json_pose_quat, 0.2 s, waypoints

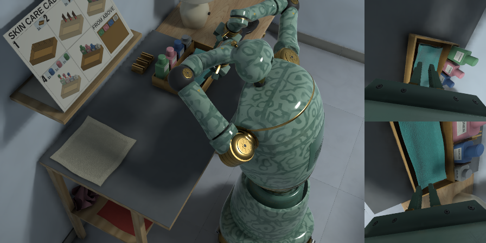R 454 -288 129, 37 1 -93, 93 0 37, 17. L 440 -111 130, 51 -1 -86, 86 0 51, 18. Base. Camera -74 1078 1481, 28 -54 -79, -88 -47 1
{"right": {"position": [0.454, -0.288, 0.129], "rotation": [0.127, 0.694, 0.695, 0.136], "gripper": 0.017}, "left": {"position": [0.440, -0.111, 0.130], "rotation": [0.191, 0.683, 0.680, 0.186], "gripper": 0.018}, "base": [0.000, 0.000, 0.000]}

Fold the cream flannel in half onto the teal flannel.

{"right": {"position": [0.454, -0.287, 0.134], "rotation": [0.128, 0.694, 0.695, 0.136]}, "left": {"position": [0.440, -0.111, 0.134], "rotation": [0.191, 0.682, 0.680, 0.187]}}
